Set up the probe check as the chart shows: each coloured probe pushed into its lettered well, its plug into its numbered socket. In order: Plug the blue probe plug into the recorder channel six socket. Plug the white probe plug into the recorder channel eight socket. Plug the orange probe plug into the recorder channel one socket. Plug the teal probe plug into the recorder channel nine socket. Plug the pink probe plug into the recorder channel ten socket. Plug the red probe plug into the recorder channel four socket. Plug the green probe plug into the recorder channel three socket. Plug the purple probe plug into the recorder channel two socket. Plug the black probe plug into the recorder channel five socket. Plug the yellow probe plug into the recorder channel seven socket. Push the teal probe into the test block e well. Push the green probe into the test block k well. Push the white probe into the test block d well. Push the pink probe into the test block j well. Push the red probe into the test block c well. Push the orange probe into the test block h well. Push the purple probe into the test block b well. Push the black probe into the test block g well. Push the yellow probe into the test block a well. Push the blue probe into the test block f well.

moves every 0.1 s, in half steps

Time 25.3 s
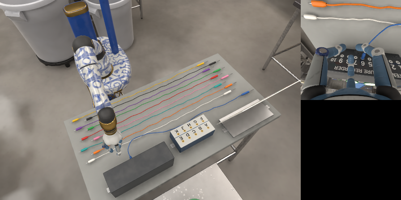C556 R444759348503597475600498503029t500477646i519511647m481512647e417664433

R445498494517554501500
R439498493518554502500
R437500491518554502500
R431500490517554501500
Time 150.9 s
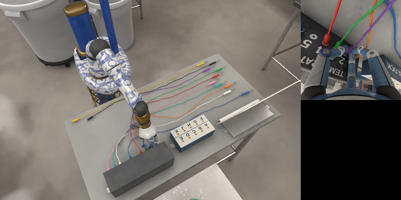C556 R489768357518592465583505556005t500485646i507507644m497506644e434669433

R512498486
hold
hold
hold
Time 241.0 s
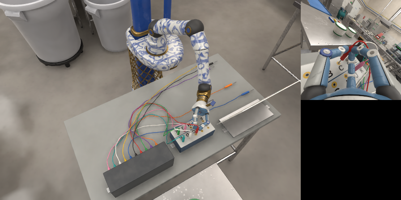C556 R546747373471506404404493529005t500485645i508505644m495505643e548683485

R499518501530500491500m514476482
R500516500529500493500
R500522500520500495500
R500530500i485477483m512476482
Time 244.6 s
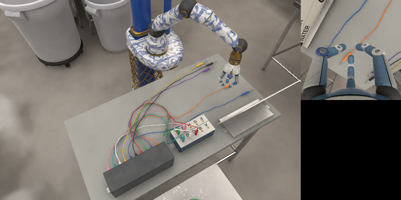C556 R601755448496598480437513576030t500477647i520511646m480512646e539663499

R547534560519510482500
R532536541510506490500
R520536528
R509524513
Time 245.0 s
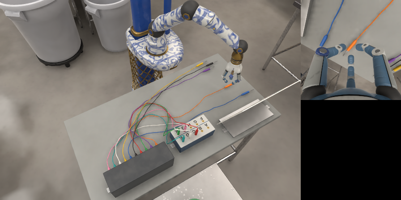C556 R611763461505599490443511581030t500477647i520511646m480512646e542666498

hold
R500500500
hold
R500502500
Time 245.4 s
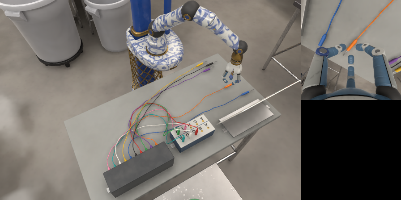C556 R611764461505599490443511581030t500477647i520511646m480512646e543666498

R494520503
R488538505
R488548508
R490546507
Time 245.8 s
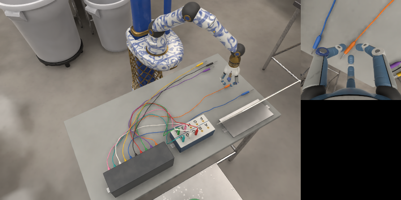C556 R610771462505599490443511581030t500477647i520511646m480512646e543668497

R493538504
R497530503t500502500i498499500m501499500
R499522501t500505498i495497498m505497498
R500514500t500502500i498499500m501499500
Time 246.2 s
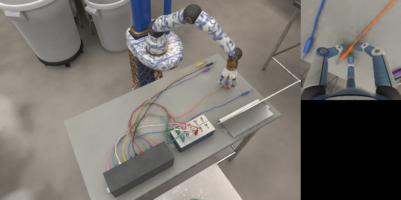C556 R609778463505599490443511581028t500478647i519511646m481511646e545670495

R500508497t500504500i496498500m503498500
R500506497m502499501
Rt500504500
Rt500504500i497498501m502498501
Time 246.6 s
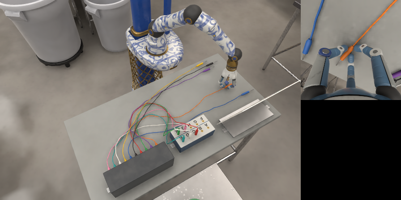C556 R609778462505599490443511581019t500483646i515509646m485509645e545670495

Rt500504500m502498501
Rt500499500i501500501m502498501
Rt500505497i495497497m505497497
Rt500514493i484490490m515491491
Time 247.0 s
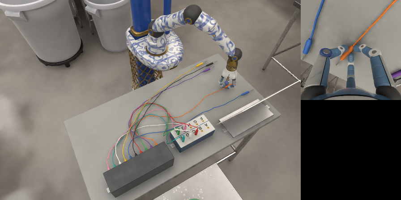C556 R609778462505599490443511581016t500484647i514508646m487508646e545670495

Rt500522488i475485482m523486483
R500504500t500523487i477485483m522486484
Rt500524486i483485486m515486487
Ri484485487m514485488
Rt500523487i484484487
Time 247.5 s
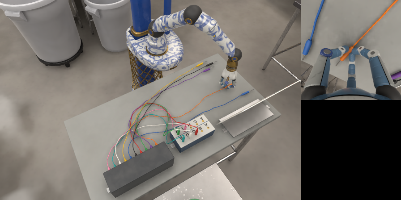C556 R609779462505599490443511581006t500486646i506507643m495507642e545670495

Rt500522487m513484488
hold
R499490499500498503500i485483487m513483488
R497466497497496506500
R489440488490494510500t500524485i486482486m512483487
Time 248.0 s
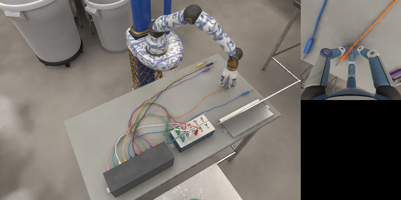C556 R609776462503599489442510581005t500486646i506507643m494507643e545669496

R474426472478492518500
R456422453469488526500t500523486m511483488
R443418438463484534500
R432416430460482537500i487482487
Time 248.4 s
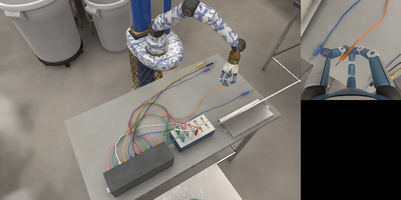C556 R600760453489595470433515573005t500486646i506507643m494507643e543663503

R429416427459482538500
R429422427456482538500i488482487m510482489
R428430425456482538500
R426440424457482539500
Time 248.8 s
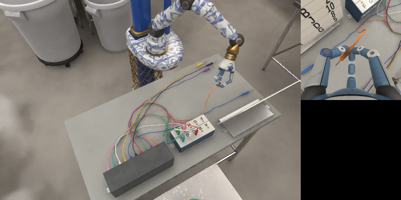C556 R585743437472577442420515559005t500486646i506506643m494506643e540658509

R424450421459482538500
R420462416458482537500t500524485i489481488m509482489
R411472410458482537500
R407484406459482535500m508482489
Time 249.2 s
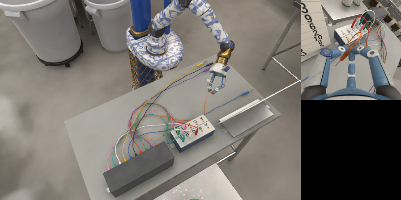C556 R567734419464548420411507545005t500485646i507506643m494506643e539657510

R405496403459482535500
R411506408461482534500i490481488m507481490
R421510412465484533500
R437512417471486527500
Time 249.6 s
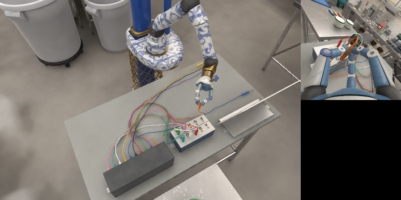C556 R551733401465519408406497535005t500485646i507506643m494506643e542662503

R453516420477488519500
R469520434484492512500i491481489m506481491
R482528454491496508500
R491528476
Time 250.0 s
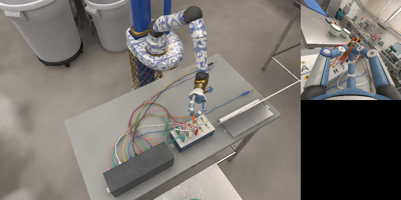C556 R542736385470501405405489530005t500485646i507506643m494506643e546672494

R496518490499498501500
R497506497
hold
hold
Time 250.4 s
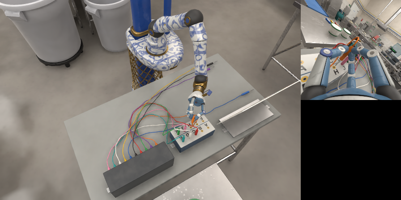C556 R541739384471500404405489529005t500485646i507506644m494506643e547674492

Rt500525484i492481489m505481491
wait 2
R500510500499500501500
R500518500498500504500
R497522494498500504500
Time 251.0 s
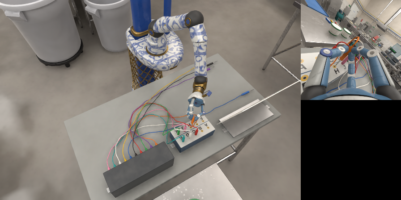C556 R541741384471499404405488529005t500485646i507506643m494506643e548676491

R492520491
R495518494
R500512500
R501506501
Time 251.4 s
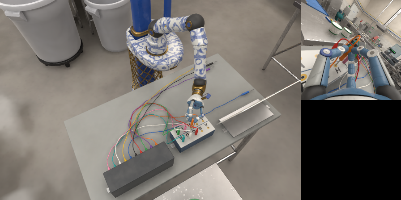C556 R541744383471499404405487529005t500485646i507506643m494505643e549679489

hold
hold
R500508500504500499500t500532477i488479486m509480488
R501518501509500497500t500535473i484477482m513478484
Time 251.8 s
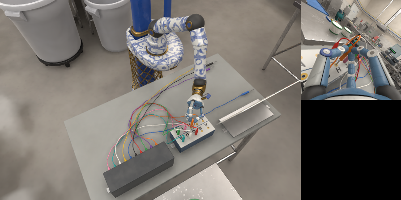C556 R541744383471499404405487529006t500485646i507506643m494505643e549679489

R500520500517500495500t500533475
R500518500524500494500t500532477i484476481
R499516501529500493500m513477483
R499516501529500493500
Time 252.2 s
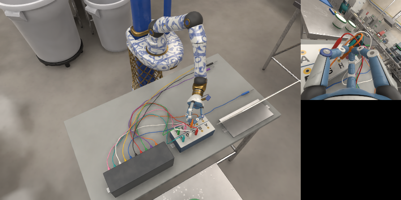C556 R541748383471514405405487527005t500486645i507506643m494506643e546675490

R500520500520500495500i484476482m512476484
R500528500511500498500
R500528500
R499524501t500525484i486483486m511482487
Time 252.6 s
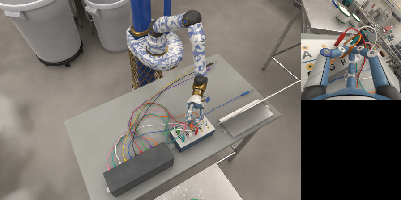C556 R541751383471523407404487526005t500486645i507506643m495506644e544674490

R500516500504500499500t500509496i495494497m503494497
R500510500t500499500i500501500m499500500
R497506500i501500500m498500500
R497500497504500499500t500498500m497501500
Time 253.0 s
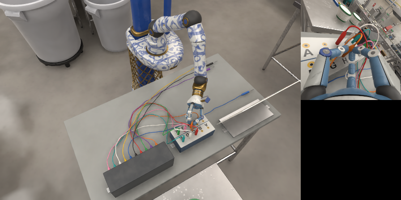C556 R541753384472524407404488526008t500484645i509508644m494506644e544674490

R497492497t500498500i501500499m497502500
R497488497t500496500i503501500m496502500
Rt500496500i504501500m497502500
hold
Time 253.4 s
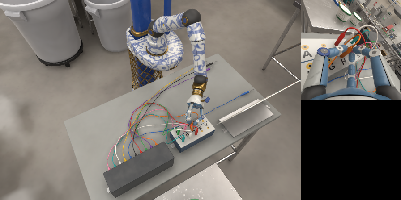C556 R541752383472525407404488526015t500480645i511509644m490508644e543673490

R500498500t500499500i503501501m496502501
Ri505501502m494502502
Rt500500501i505501502m493502502
Rt500499501i505501502
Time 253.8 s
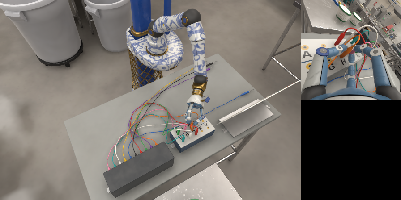C556 R541751383472525407404488526022t500479646i515510645m485510645e543673490

R500496503m496501501
R505480520503502497500
R514464544506504495500
R524458573515508486500i501501500
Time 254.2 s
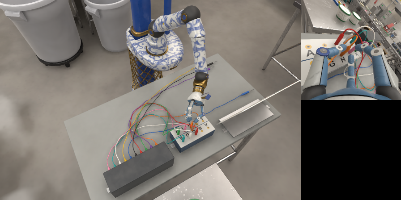C556 R542748387471528408404489527026t500478646i518510646m482511646e542668494

R532462596523514478500t500499500i502501500m498500500e464432561
R538478609532520473500
R541494615537524469500t500499500
R542502616539526466500
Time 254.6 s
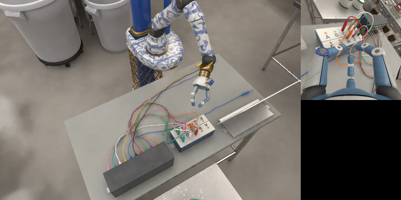C556 R549744409468551420407501537029t500478646i520511646m480511646e535656507

R542504619541526465500
R541506618541524465500
R541508618540524463500
R542512619538524467500
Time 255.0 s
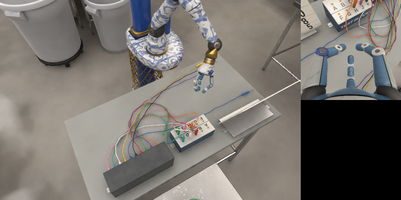C556 R558746435474577442416512554030t500477646i520511646m480511646e527649514

R541516620535522470500
R542520622534520472500
R542522622532518473500
R541526620532518473500
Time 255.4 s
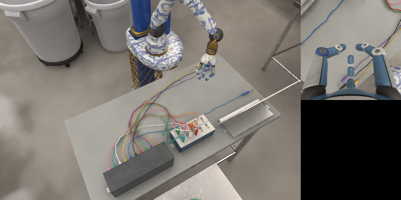C556 R568750460485592464428515567030t500477646i520511646m480511646e522646520

R541528620531518474500
R539528619531518474500
R537530613529516476500
R531530589523514481500
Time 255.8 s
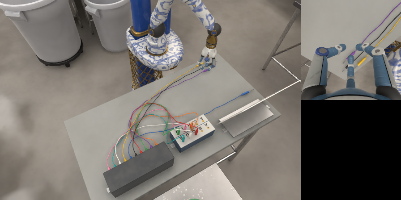C556 R577756485499599484439512578030t500477646i520511646m480511646e520644524

R524530565515510486500
R520534542509504492500
R515534527
R508522514
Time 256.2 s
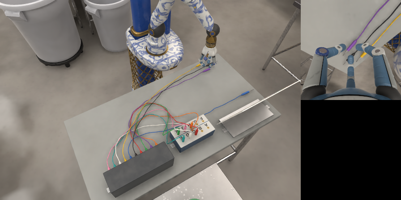C556 R581762495505599490443511581030t500477646i520511646m480511646e523645523

hold
hold
hold
R494520503
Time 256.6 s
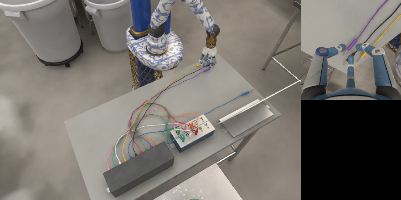C556 R582764496505599491443511581030t500477646i520511646m480511646e524646523

R490540507
R490550507500502500500
R491546508
R494538505
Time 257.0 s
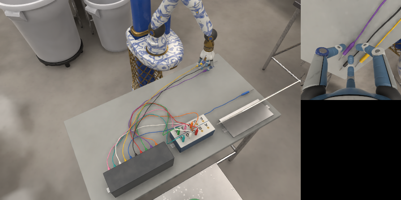C556 R580772497505599491443510582030t500477646i520511646m480511646e528648520

R496530501t500502500i498499500m502500500
R500522500t500503499i496498499m503499499
R500514500t500509497i489494495m510494496
R501508499t500504500i497498500m503498500
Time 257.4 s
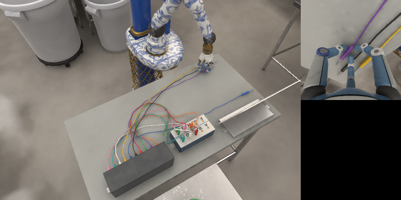C556 R579778498505599491443510582025t500479646i518510646m482511646e532650518

R500506497i498499501
Rt500496502i505503503m500500503
hold
Rm501499501
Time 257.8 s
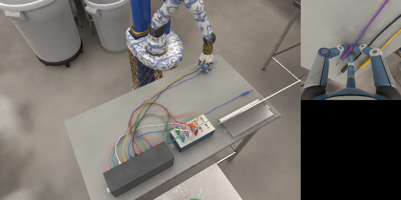C556 R580779498505599491443511582019t500481647i515509646m487508646e532650518

Rt500505498i496498498m503498498
Rt500514494i485491492m513492492
Rt500522489i475486484m522487484
Rt500521488i477486483m522486483
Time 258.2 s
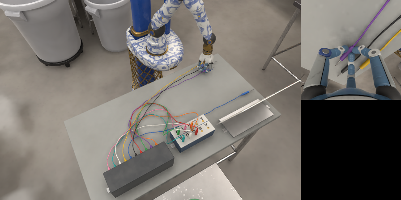C556 R579779497505599491443510582007t500484645i507507642m494506642e532650518

Rt500521488i483486487m516487487
Ri482486486m515486488
hold
Rm517487486
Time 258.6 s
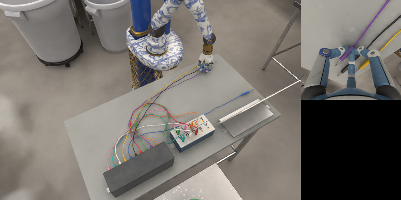C556 R579779497505599491443511582006t500485645i506507643m495507642e532650518

hold
R500496500
R500476497497498503500
R499450490493496507500
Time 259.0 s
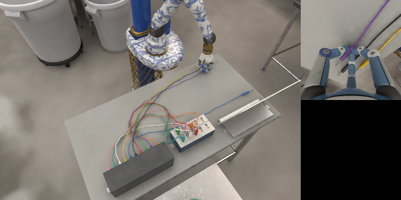C556 R579777497504599490443511581006t500486645i506507643m495507642e531650518

R497434470485494514500
R492430447478490520500t500519489i482485484
R489428420471486527500
R485426402465484533500
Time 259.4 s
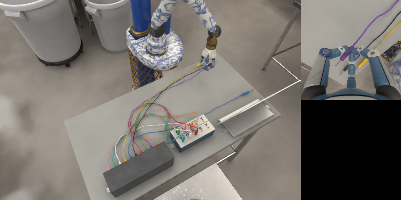C556 R578765489495598479437514577006t500486645i506507643m495507642e527647523

R484426395463484534500
R484426392461484534500
R483430390459484535500
R483434388459482535500
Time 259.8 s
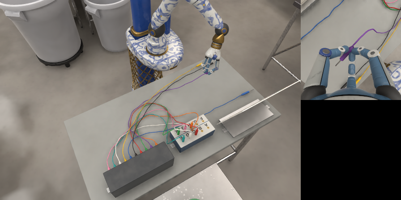C556 R573747464475583450424515564006t500486645i506507643m495507642e529648522

R483442382459482535500e530514491
R480452379459482535500
R479462375461482534500
R478472373462482533500
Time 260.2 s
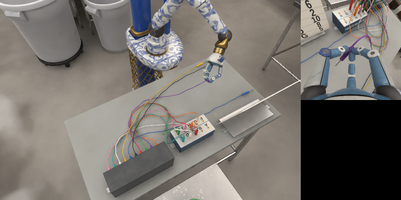C556 R569737442465562430415511552006t500486645i506507643m495507642e535651519

R477484369463482531500
R477494369463482531500
R475500367462482530500t500519490i481484483
R475504370465482530500
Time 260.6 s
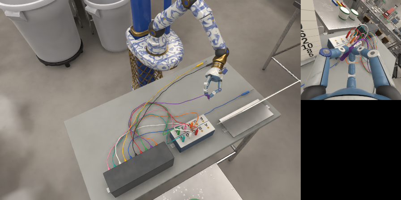C556 R564733414463534414409502540006t500486645i506507643m495507642e544660509

R478508382468484527500
R479510392471486524500i482486485
R478514406477488519500t500518490
R478518420485490514500
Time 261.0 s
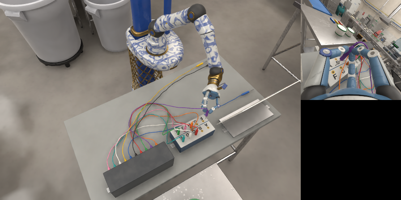C556 R559733390467508406406492533006t500486645i506507643m495507642e551673498

R482524443490492510500
R489530464494494505500
R495524483497496503500
R497512494
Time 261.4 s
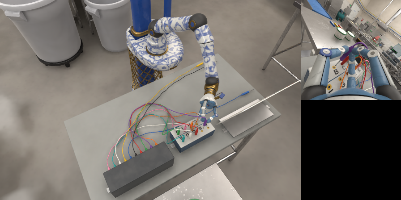C556 R556738379470500404405489529006t500485645i506507643m495507642e553681492

hold
hold
hold
hold
R500510500501500501500
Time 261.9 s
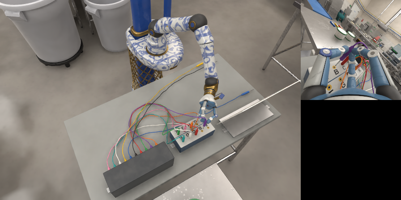C556 R556739378471500404405489529006t500485645i506507643m495507642e553681492

R500518500
R497522494500500503500
R495520491
R495516494
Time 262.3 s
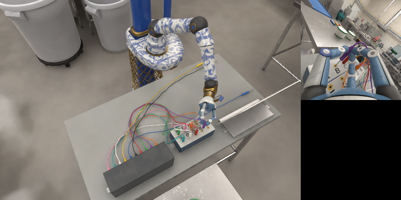C556 R555743377471500404405487529006t500485645i506507643m495507642e554684490

R497510500
R500506503
hold
hold
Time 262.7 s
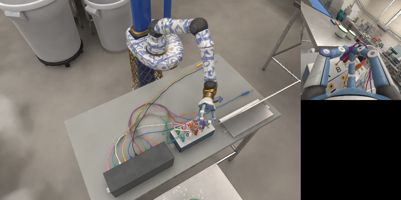C556 R555744378471500404405487529006t500485645i506507643m495507642e555685490

hold
R500508500504500499500t500524485i476482478m523483478
R501516501509500497500t500525484i475482476m524482476
R501520501516500496500i475481476m525482476
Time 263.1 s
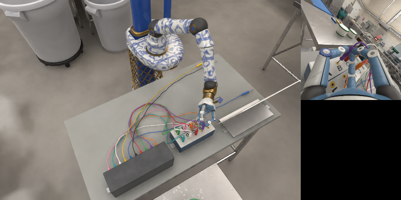C556 R555746378471504404405487528005t500486645i506508643m495507642e554685490

R500520500524500494500
R500516500527500491500
R500514500527500491500
R500520500519500494500
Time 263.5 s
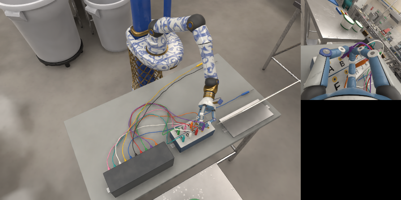C556 R555749378471520406404488527005t500486645i506507643m496507642e550680490

R500526500
R500526500503500500500
R499524501t500519489i480485483m519485483
Rt500507497i492494495m507495495
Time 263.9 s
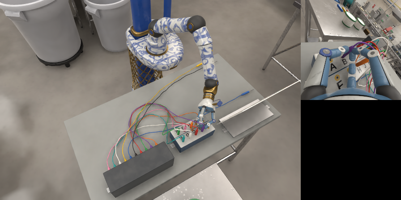C556 R555752378472523407404488526005t500486644i506507643m496507642e551681489

R500510500t500499500i499500500m499500500
R499504499506500500500t500498500i500501500m498501500
R497496497t500497500i500500499m498501500
R497490497t500497500i502500499m499502499
